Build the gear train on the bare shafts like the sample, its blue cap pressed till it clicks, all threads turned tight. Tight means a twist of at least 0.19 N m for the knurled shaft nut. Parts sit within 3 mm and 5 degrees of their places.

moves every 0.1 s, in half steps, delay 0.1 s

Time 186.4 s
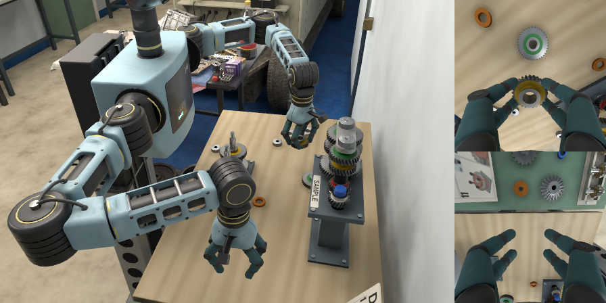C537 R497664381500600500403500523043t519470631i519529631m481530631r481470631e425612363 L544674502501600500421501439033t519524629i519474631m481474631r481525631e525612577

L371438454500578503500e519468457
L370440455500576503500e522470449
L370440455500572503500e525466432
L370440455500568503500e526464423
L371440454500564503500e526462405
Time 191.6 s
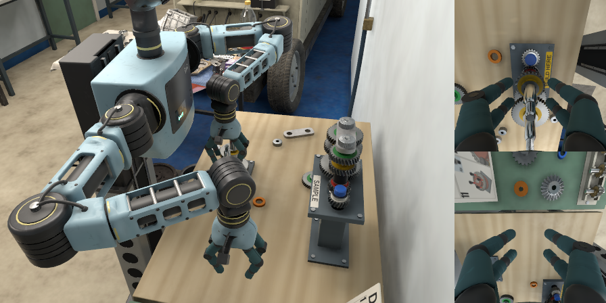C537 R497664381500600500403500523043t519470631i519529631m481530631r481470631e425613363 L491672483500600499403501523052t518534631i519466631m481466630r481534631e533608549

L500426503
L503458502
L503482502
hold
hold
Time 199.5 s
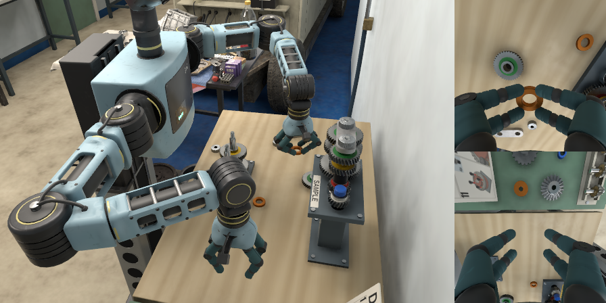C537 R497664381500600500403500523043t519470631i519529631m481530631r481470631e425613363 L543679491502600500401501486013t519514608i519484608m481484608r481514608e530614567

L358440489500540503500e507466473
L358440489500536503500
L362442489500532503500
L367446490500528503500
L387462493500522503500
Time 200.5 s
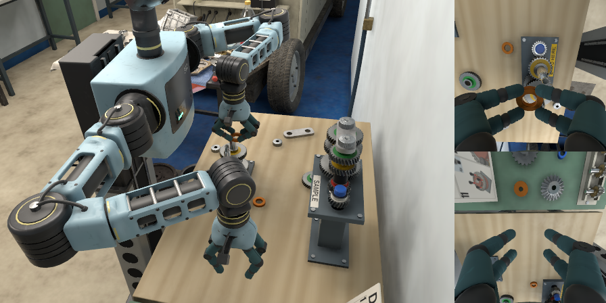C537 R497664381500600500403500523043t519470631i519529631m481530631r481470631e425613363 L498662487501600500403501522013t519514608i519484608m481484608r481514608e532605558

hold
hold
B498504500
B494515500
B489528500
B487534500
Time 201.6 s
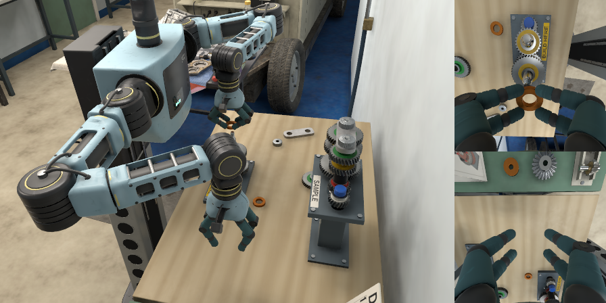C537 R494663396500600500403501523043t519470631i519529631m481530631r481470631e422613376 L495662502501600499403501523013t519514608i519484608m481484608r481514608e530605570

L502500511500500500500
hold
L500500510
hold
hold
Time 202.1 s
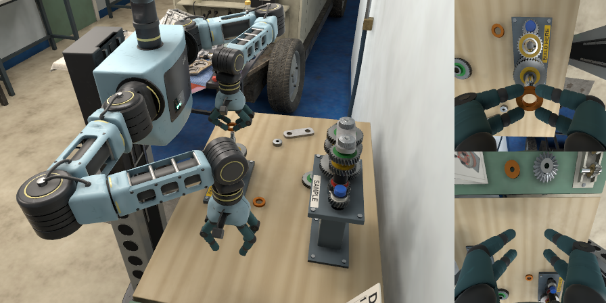C537 R494663395500600500403500523043t519470631i519529631m481530631r481470631e422613376 L495662501501600500403501523013t519514608i519484608m481484608r481514608e530605570

hold
hold
hold
hold
L503504502
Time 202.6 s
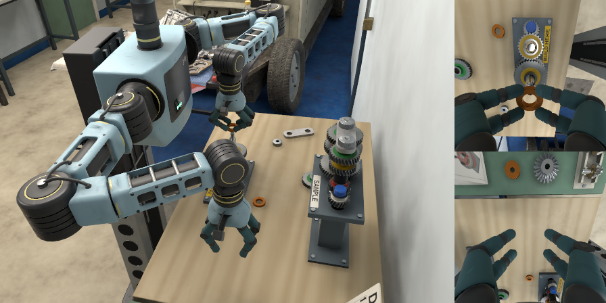C537 R495664394500600500403500523043t519470631i519529631m481530631r481470631e422613376 L495662500501600500403500523013t519514608i519484608m481484608r481514608e530605570

L502512504
L501524506
L501532506
L502538504
L503542502
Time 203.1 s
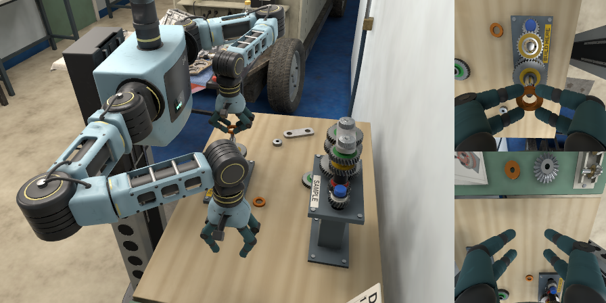C537 R495664394500600500403500523043t519470631i519529631m481530631r481470631e422613376 L495664500500600500403500523013t519514608i519484608m481484608r481514608e530607570

L503548502
L503558502
L502564504
L502560504
L502550504
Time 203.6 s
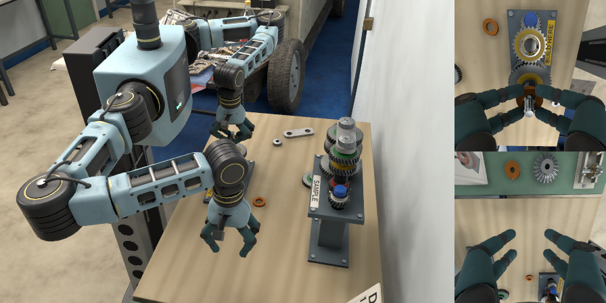C537 R495664394500600500403500523043t519470631i519529631m481530631r481470631e422613376 L495674500500600500403500523013t519514608i519484608m481484608r481514608e530611570

L502532504
hold
hold
hold
L502504504t500497499i500506496m500506497r500495497
L502502504t500499500i500502499m500502499r500498499
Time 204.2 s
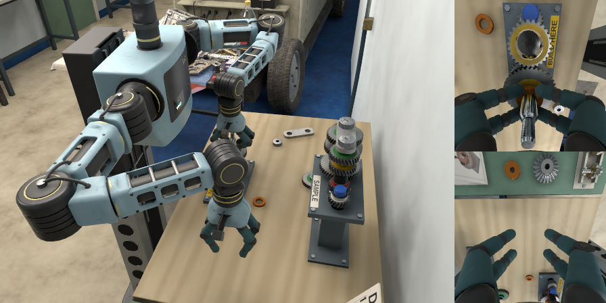C537 R494664394500600500403500523043t519470631i519529631m481530631r481470631e422612376 L495680500501600500403501523013t519514608i519484608m481484608r481514608e530614569

L502498504t500501500i500499500m500499500r500501500
L502492504t500503500i500497500m500497500r500503500
L502470504t500506500i500494500m500494500r500506500
L503446500500498500500t500515505i500485506m500485507r500514505
L501418488500484500500t500518509i500484509m500484509r500517509
L498404472500468500500r500515509
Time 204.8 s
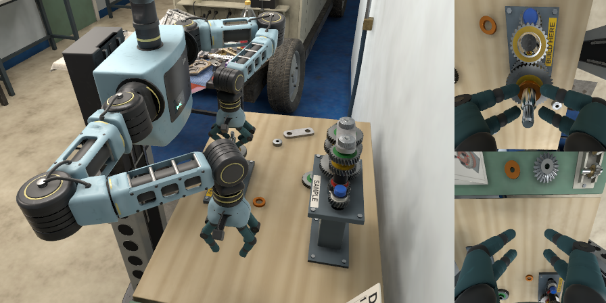C537 R494664394500600500403500523043t519470631i519529631m481530631r481470631e422613376 L495674500501600500402501522031t519523611i519476611m481476611r481522610e530612570

L495418445500450500500
L492450423500434500500
L493490404499420502500e499482381
L503520396499410502500i500499500e494492382
L522538400499404502500e490504397
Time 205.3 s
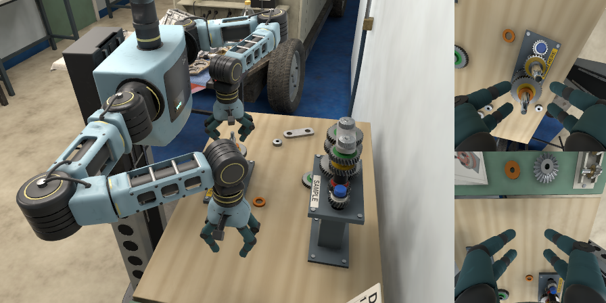C537 R494664394500600500403500523043t519470631i519529631m481530631r481470631e422612376 L494663487501600501401501483052t519534617i519466617m481466617r481534617e531606558

L544546411498402499500
L567550427498400499500
L584556442498400499500
L587574454498400499500
L580596464498404499500
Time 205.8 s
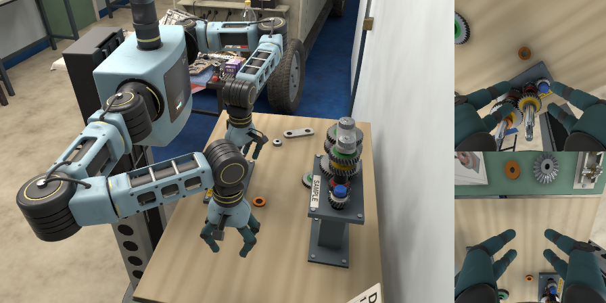C537 R494664394500600500403500523043t519470631i519529631m481530631r481470631e422613376 L503672471500600501433501426052t519534617i519466617m481466617r481534617e530608545

L562618476498416499500
L545630486498434499500
L526620494497458498500
L516600499
L507566500
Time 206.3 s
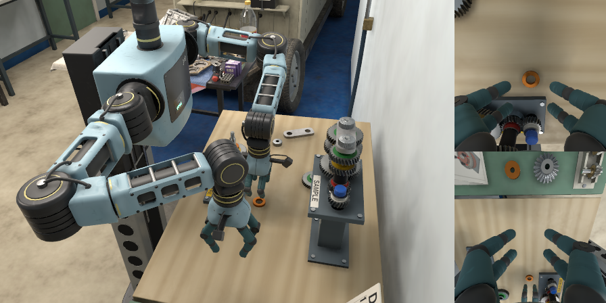C537 R495664394500600500403500523043t519470631i519529631m481530631r481470631e422613376 L513693467499600501475501403052t519534617i519466617m481466617r481534617e528619541

L505538504
hold
L503508502500500500500
hold
hold
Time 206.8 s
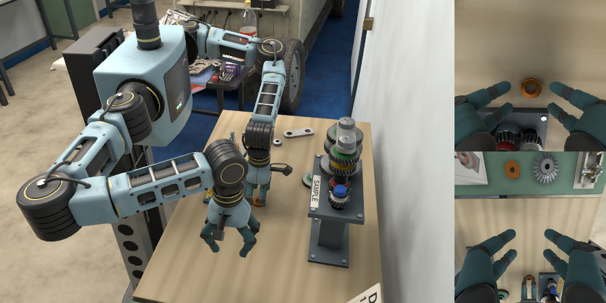C537 R494664394500600500403500523043t519470631i519529631m481530631r481470631e422613376 L514700467500600500477500403052t519534617i519466617m481466617r481534617e528622540

hold
L503520502t500494495i500506495m500506495r500494495
L503536500
L503544500t500494495i500506495r500494495
L502540501t500497497i500504497m500504497r500496497
L502528501t500497497i500503497m500503497r500497497
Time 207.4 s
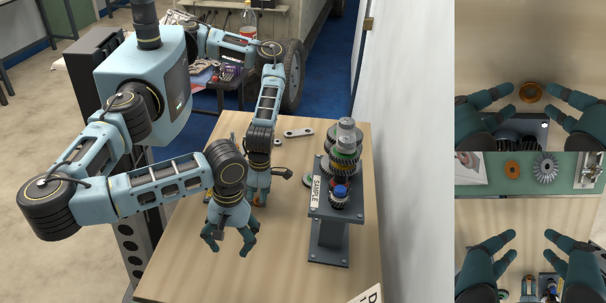C537 R494664394500600500403500523043t519470631i519529631m481530631r481470631e422613376 L514704466500600500477500403041t519528612i519471613m481472613r481529613e527625539

hold
L502506501498500499500t500497499i500503498m500503498r500498498
Lt500496499i500503498m500503498r500497498
Lt500496500i500504499m500504499r500497499
Lt500495499i500504499m500504499r500496499
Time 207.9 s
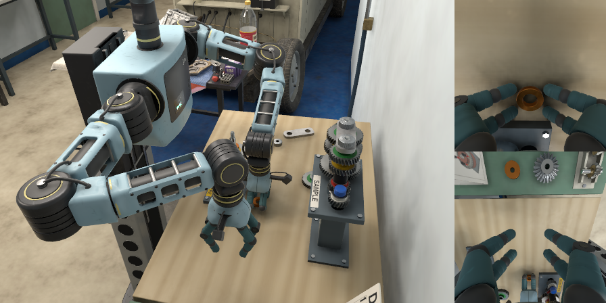C537 R494664394500600500403500523043t519470631i519529631m481530631r481470631e422613376 L514707466500600500477500403032t519524610i519475610m481475610r481525610e527626539

Lt500495500i500505500m500505500r500495500
Lt500495500i500505500m500505500r500495500
Lt500495500i500505500m500505500r500495500
Lt500495500i500505500m500505500r500495500
Lt500495500i500505500m500505500r500495500
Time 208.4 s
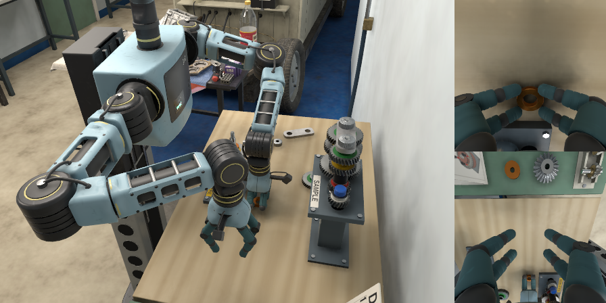C537 R494664394500600500403500523043t519470631i519529631m481530631r481470631e422613376 L514707466500600500477500403019t519517609i519482609m481482609r481519609e527626539

Lt500501500i500505500m500499500r500495500
Lt500499499i500501499m500502499r500498499
L503500502t500497498i500503498m500505497r500496497
L503486502
L502464501t500498499i500503498m500504498
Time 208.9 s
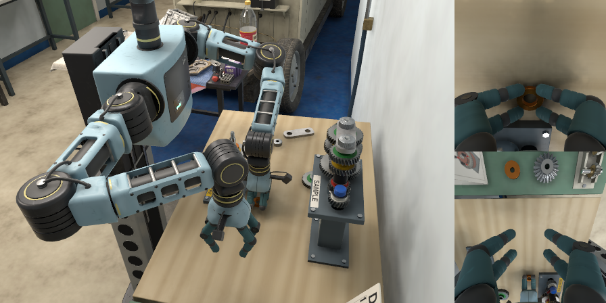C537 R494664394500600500403500523043t519470631i519529631m481530631r481470631e422613376 L514707466500600500477500403013t519514609i519485609m481484609r481516609e527626539

L502428501
L500394503500498500500t500497498i500504497m500505497r500496497
L499372504500492500500i500505497m500506497
L497364508502480501500
L489374512502454501500t500496497i500506496m500507495r500494496
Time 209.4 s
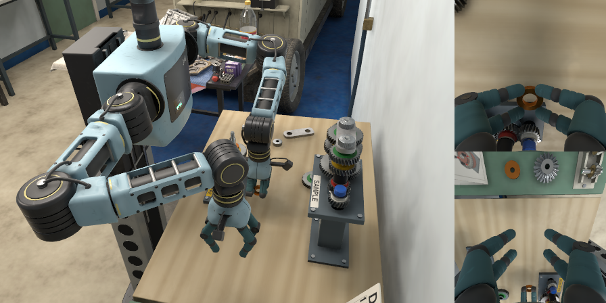C537 R495664394500600500403500523043t519470631i519529631m481530631r481470631e422613376 L514692466501600499478500402012t519514609i519485609m481484609r481515609e528619541

L484392516502430501500
L478412521502412501500t500495496i500507495m500508494r500493495
L472428525502402501500
L468442531502400501500t500494496i500508494m500509494r500492495
L461452534502398501500
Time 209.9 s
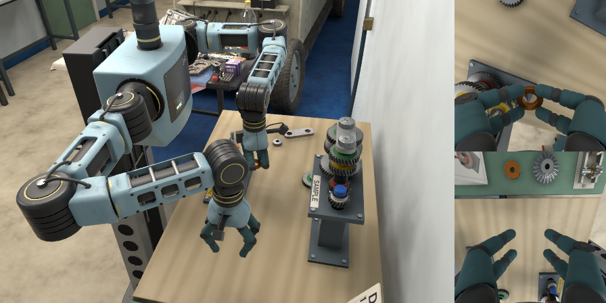C537 R494664394500600500403500523043t519470631i519529631m481530631r481470631e422613376 L510671469501600500522500402012t519514609i519485609m481484609r481515609e530609545

L456462537500398503500
L451470541499398502500
L444474546502398501500
L442480550502402501500
L446490547502418501500
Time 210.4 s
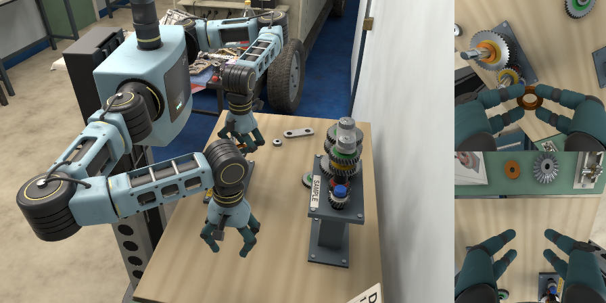C537 R495664394500600500403500523043t519470631i519529631m481530631r481470631e422613376 L501662476500600499579499439012t519513609i519485609m481484609r481515609e530604549

L452500542500436503500
L468504531500460503500
L482506519
hold
hold
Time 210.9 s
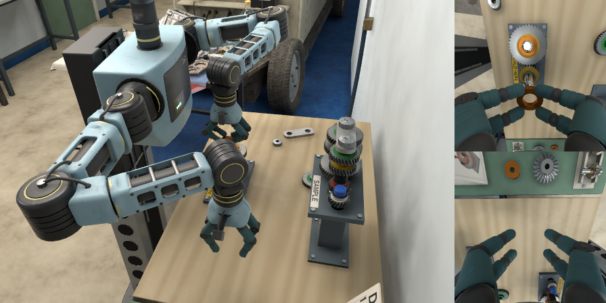C537 R494664394500600500403500523043t519470631i519529631m481530631r481470631e422613376 L492661483500600500597500476012t519513609i519485609m481484609r481515609e530602552

hold
hold
L500512503
L500522503
L500534503
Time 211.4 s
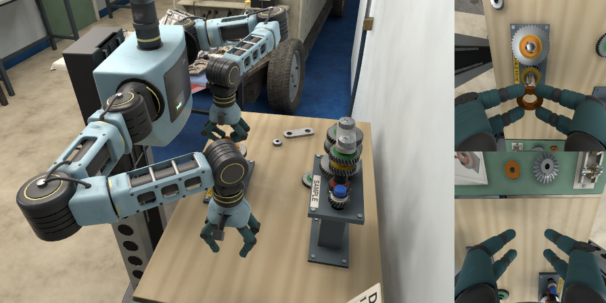C537 R494664394500600500403500523043t519470631i519529631m481530631r481470631e422613376 L491662483500600500597500477012t519513609i519485609m481484609r481515609e530602552

L503538502
L503544502
L503548502
L500556503
L502564504
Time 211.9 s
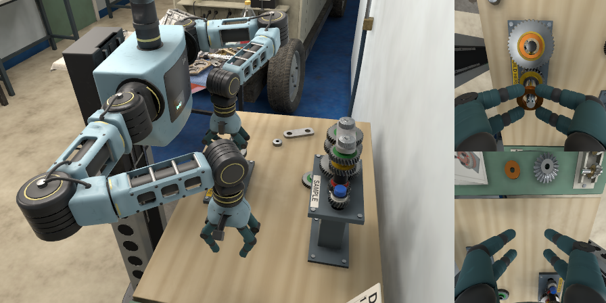C537 R495664394500600500403500523043t519470631i519529631m481530631r481470631e422613376 L491669483499600500597501477012t519513609i519485609m481484609r481515609e530605551

L500560503
L500550503
L500532503
Lm500510493
hold
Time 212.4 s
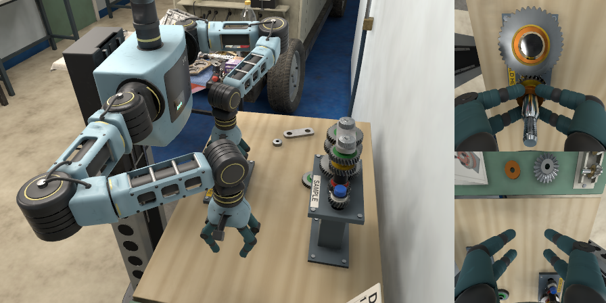C537 R495664394500600500403500523043t519470631i519529631m481530631r481470631e422613376 L491679483500600500597501477012t519514609i519486608m481484609r481515609e530610550

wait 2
L500504503t500497499i500504498m500505497r500496498
L502502501t500500501i500500501m500500501r500500501
L502498501t500502500i500498500m500498500r500502500
L502492501t500505500i500495500m500495500r500505500
L500474503t500511500i500489501m500490501r500510501
L503450502i500491501
L503416502
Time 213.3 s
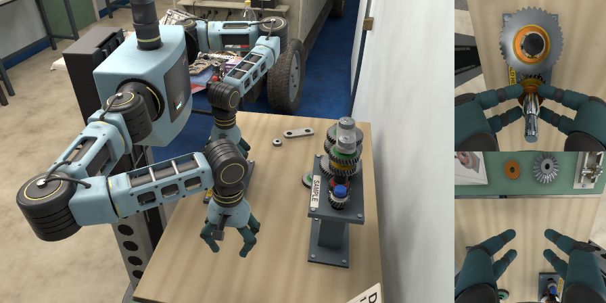C537 R494664394500600500403500523043t519470631i519529631m481530631r481470631e422613376 L491678483500600500597500477021t519519609i519482608m481480609r481519609e530610550

L503394502m500498500
L503394502r500501500
L502410504
L503442502
hold
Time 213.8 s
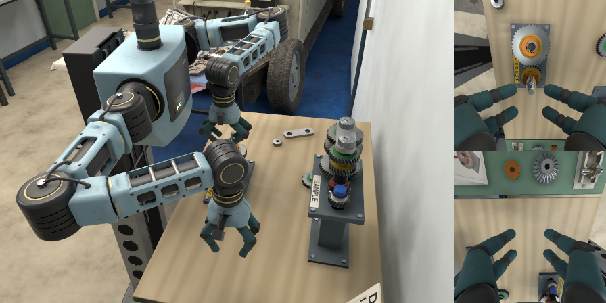C537 R494664394500600500403500523043t519470631i519529631m481530631r481470631e422613376 L491660483500600500597500477033t519525609i519476609m481475610r481525610e530602552

L503490502
hold
hold
hold
Lt500502503i500498503m500498502r500502502
Lt500511513i500489513m500489512r500510512
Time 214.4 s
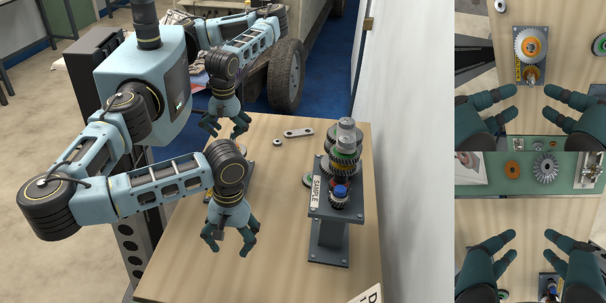C537 R494664394500600500403500523043t519470631i519529631m481530631r481470631e422613376 L491656483500600500597500477033t519525609i519475609m481475610r481525610e530600552

Lt500524520i500474520m500474520r500525520
Lt500532519i500465519m500465519r500535519
Lt500530510i500469512m500470512r500531512
Li500480504m500480504r500520504
Li500490500r500510500
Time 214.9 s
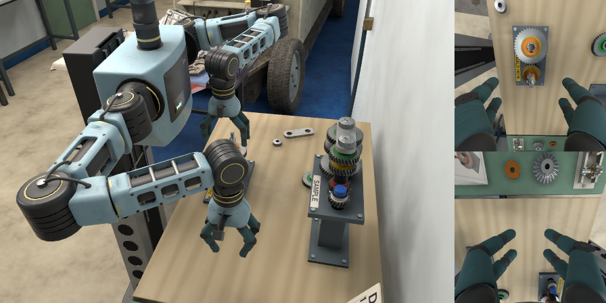C537 R494664394500600500403500523043t519470631i519529631m481530631r481470631e422613376 L491656483500600500597500477105t519561632i519440632m481440631r481560632e530600552

hold
Lt500501500
L506492502t500488500i500512500m500511500r500488500
L513476502t500496501i500506502m500505502r500494502
L534468505t500497500i500503500m500503500r500497500
L561476507t500497499i500502499m500502499r500498499
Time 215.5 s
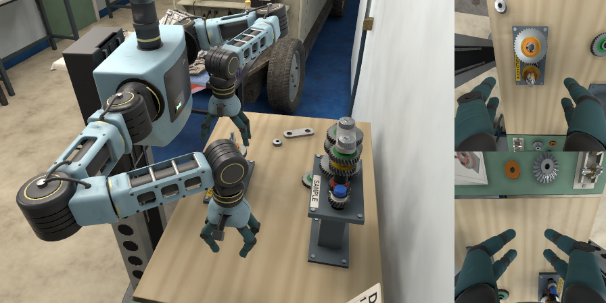C537 R494664394500600500403500523043t519470631i519529631m481530631r481470631e422613376 L491655483500600500597500477105t519560632i519439632m481439632r481561632e530600552

L590500508t500497499i500501499r500498499
L612528509t500497499i500502499
L623550510t500497500i500503500m500503500r500496500
L628566511i500504500m500504500
L628572511i500502500m500503500r500498500
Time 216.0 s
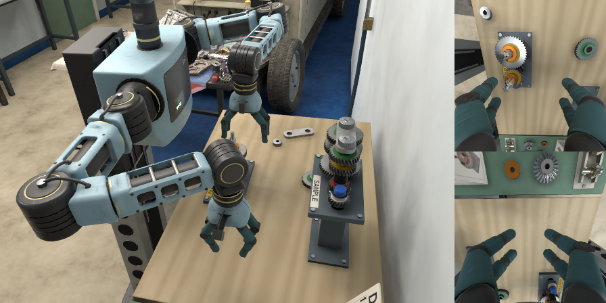C537 R495664394500600500403500523043t519470631i519529631m481530631r481470631e422613376 L507655484499600500597501477098t519556631i519442631m481443631r481557631e530602560

L628576511500500497500t500492501i500511502m500511502r500490502
L627576512t500498500i500503500m500503500r500497500e502524501
L627576512t500493500i500511501m500511501r500489501e502526494
L627578512t500504500i500497499m500496499r500503499
L625580511t500504500i500496499r500504499
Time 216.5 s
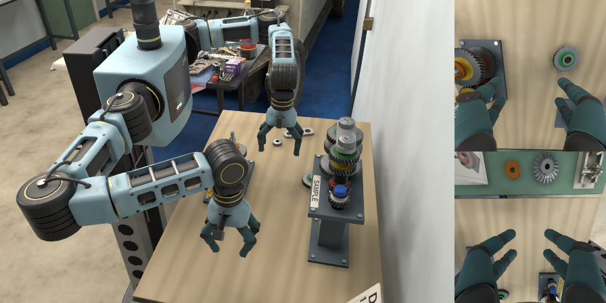C537 R494664394500600500403500523043t519470631i519529631m481530631r481470631e422613376 L532669486499600500597501477084t519550632i519450632m481451632r481550632e531608564

L619588509
L609594509t500502499
L589596507
L561586507
L536568504
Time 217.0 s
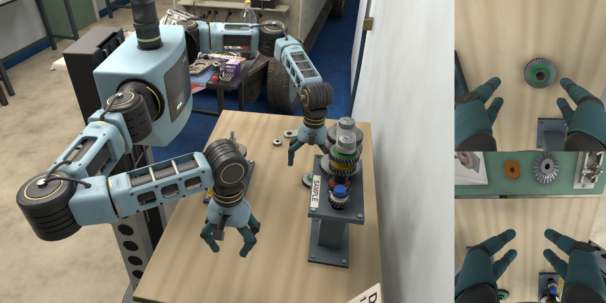C537 R495664394500600500403500523043t519470631i519529631m481530631r481470631e422612376 L554685488499600500597502477091t519554631i519447631m481446632r481553631e531617560

L518542503
L507522500
hold
hold
hold
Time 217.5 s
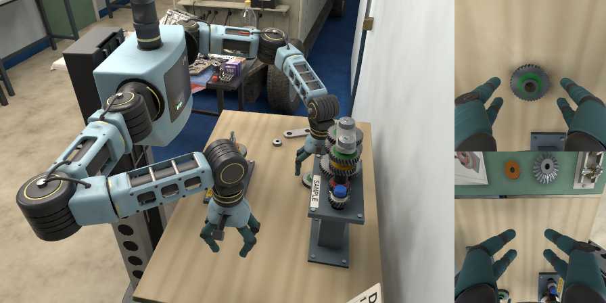C537 R494664394500600500403500523043t519470631i519529631m481530631r481470631e422612376 L559694488500600500597500477091t519554631i519446631m481446631r481554631e530621557

hold
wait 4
L502522501t500494501i500504500m500504500r500496500
L500542500t500494501
L500550500t500495500i500504500
L502544501t500496500i500504500m500504500r500496500
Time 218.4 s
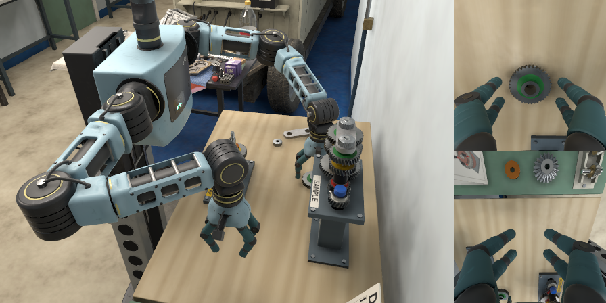C537 R494664394500600500403500523043t519470631i519529631m481530631r481470631e422612376 L558697488500600500597500477084t519549632i519449631m481449631r481551631e530622557

L502530501i500504500m500504500r500496500
Lt500496500i500504500m500504500r500496500
Lt500496500i500504500m500504500r500496500
Lt500496500i500504500m500504500r500496500
Lt500496500i500504500m500504500r500496500
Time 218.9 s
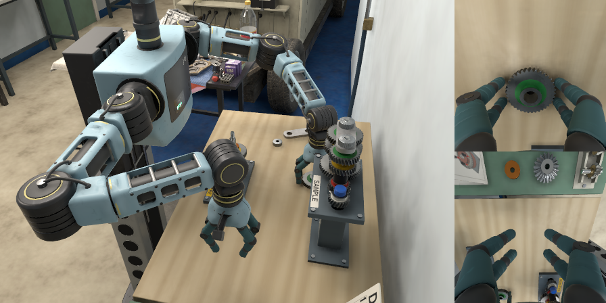C537 R494664394500600500403500523043t519470631i519529631m481530631r481470631e422612376 L558702488500600500597500477074t519544631i519454631m481454631r481546631e530625556

Lt500496500i500505500m500504500r500496500
Lt500496500i500505500m500504500r500496500
Lt500501500i500505500m500504500r500495500
Li500505500m500504500
L502502501i500499500m500504500r500500499
Li500499500m500504500
L503500500t500494499i500509499m500509499r500491499
